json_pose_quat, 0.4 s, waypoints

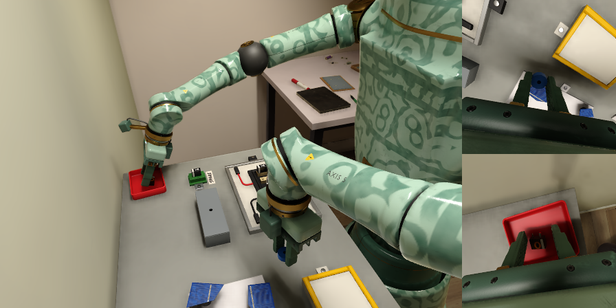R 711 -169 31, 42 3 -90, 7 -100 0, 42. L 431 202 93, 0 0 -100, -36 93 0, 25. Base. Camera 562 556 576, -11 -81 -57, -98 17 -6
{"right": {"position": [0.711, -0.169, 0.031], "rotation": [0.007, -0.975, -0.034, -0.218], "gripper": 0.042}, "left": {"position": [0.431, 0.202, 0.093], "rotation": [0.000, -0.186, 0.983, -0.002], "gripper": 0.025}, "base": [0.000, 0.000, 0.000]}

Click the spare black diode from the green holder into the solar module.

{"right": {"position": [0.711, -0.169, 0.041]}, "left": {"gripper": 0.016}}
